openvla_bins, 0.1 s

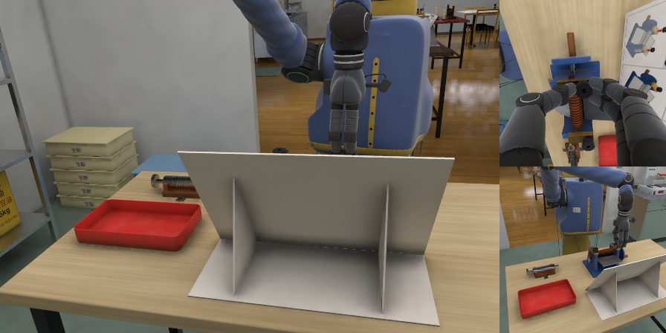R 214 -38 908, 7 93 37, -38 37 -85, 20, tips 0 -22 176, 15 20 177, -15 21 177. Camera 492, -7 -92 -38

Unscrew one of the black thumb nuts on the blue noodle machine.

128 128 128 128 127 127 7 128 129 128 128 127 128 128 127 127
